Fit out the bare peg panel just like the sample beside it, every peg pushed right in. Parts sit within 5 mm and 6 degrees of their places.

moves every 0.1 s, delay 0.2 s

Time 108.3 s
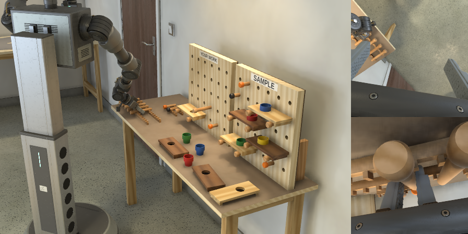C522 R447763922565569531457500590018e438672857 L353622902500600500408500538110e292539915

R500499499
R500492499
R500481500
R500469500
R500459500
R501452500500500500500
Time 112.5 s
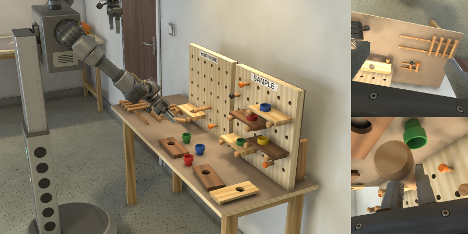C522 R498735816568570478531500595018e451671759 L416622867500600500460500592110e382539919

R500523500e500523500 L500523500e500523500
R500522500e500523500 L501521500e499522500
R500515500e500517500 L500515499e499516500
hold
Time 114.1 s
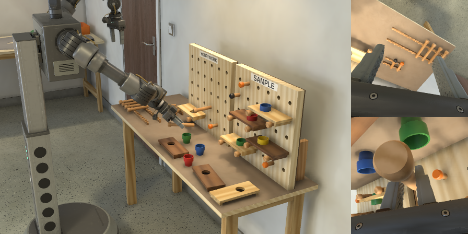C522 R514739810572569497504500600018e465662745 L420642872504600506423499563057e388556920

R550479481501475500500 L510529517506455498500e517507486
R547481485500478500500 L510529517507454499500e519510486
R543486494500483500500 L510530518507454501500e522517489
R537492502500489500500 L510531518506454502500e524525494
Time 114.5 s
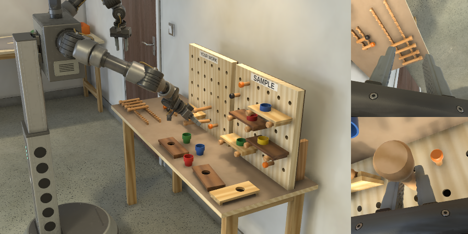C522 R534731802568570522469500595018e471646733 L425654879500599515400499506041e395560915

R528497507 L510530518506455502500e522527497
R520499508 L509531517506454503500e519523494
R510499506500500500500 L508530516505454504500e517524495
L509529514504455504500e515528501
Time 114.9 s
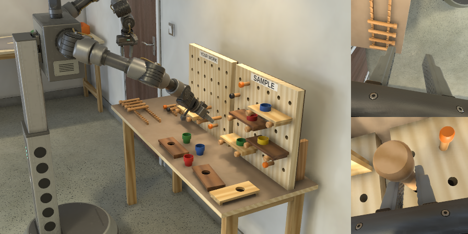C522 R548729802565570531457500590018e472645738 L429666886486597520416499446041e404570913

L509529512504455505500
L509530513503454506500
L510530513502455506500
L511530513501455506500
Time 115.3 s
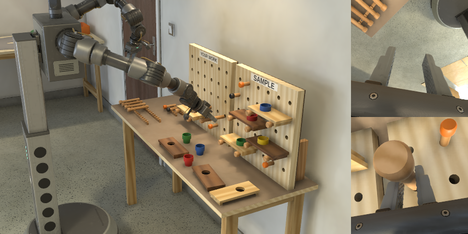C522 R549728803565570531457500590018e472645739 L433678891469594511465499406041e410583915

R499500500 L511531512501455506500
L511530511500455506500
L512530510498455505500
L514529510497455504500
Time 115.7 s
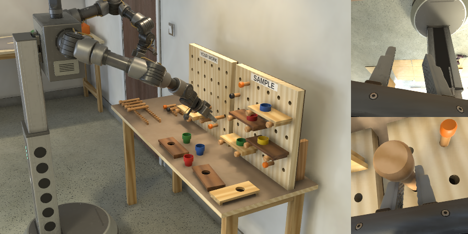C522 R549728803565570531457500590018e472645739 L437690896460591489527500404041e411599921

L515530512496455504500
L516530512495454503500
L516530512495454502500
L517529512494454502500
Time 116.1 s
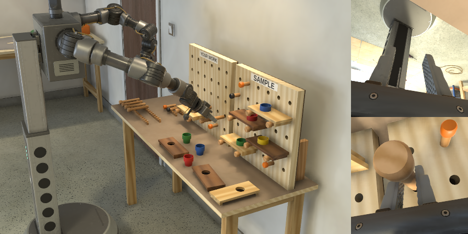C522 R549728803565570531457500590018e472645739 L443702901470588462578500438041e405616932

L518529513494455501500
L519529514494454500500
L520529515494454498500
L520529516494454497500
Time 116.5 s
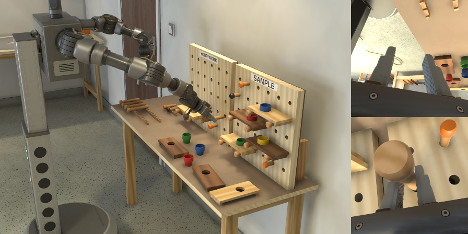C522 R549728803565570531457500590018e472645739 L450714905498583445600500496041e391633944

L520529517494454497500
L520528518495454496500
L520528519496454495500
L519527520496454494500
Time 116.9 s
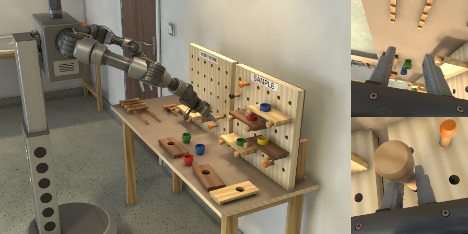C522 R549728803565570531457500590018e472645739 L458726912534578448583501556041e374650950

L519528521497454493500e472538491
L518528521498454493500e481537485
L517527521500454493500
L515527521501455493500
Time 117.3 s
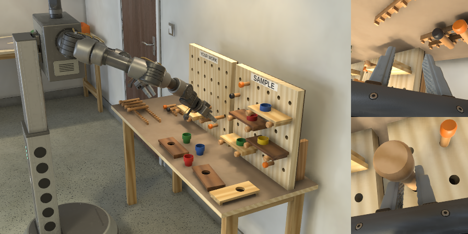C522 R549728803565570531457500590018e472645739 L465738921564573476534501594041e363665947

L513524519501459493500
L509520516502466494500
L507514511502475496500
L505508507502482497500
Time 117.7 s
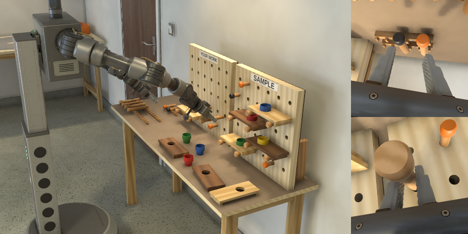C522 R549728803565570531457500590018e472645739 L470749930572567517477501597041e363679935

L504503502e509505490
hold
hold
L500499499500500500500
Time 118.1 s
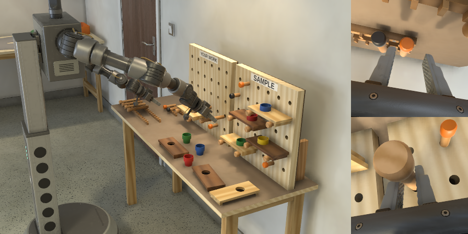C522 R549729803565570531457500590018e472645739 L472753933569565533457500590041e366682930

hold
R501499500
R502499501
R503499502500500499500
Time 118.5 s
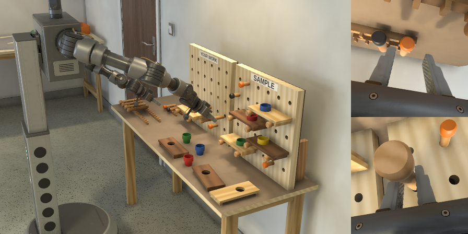C522 R549728803565570531457500590018e472645739 L472752933569564533457500590041e366682930

R504499503
R505500503 L500500500
R505499503
R504500502
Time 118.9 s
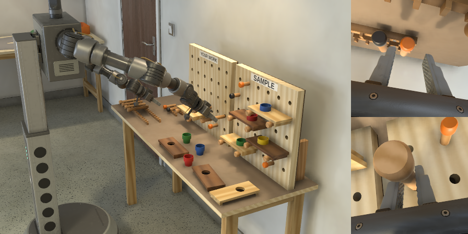C522 R551728804565569531457500590018e472645741 L472752933569564533457500590041e366682930

hold
hold
hold
R504500502 L501501499502500497500
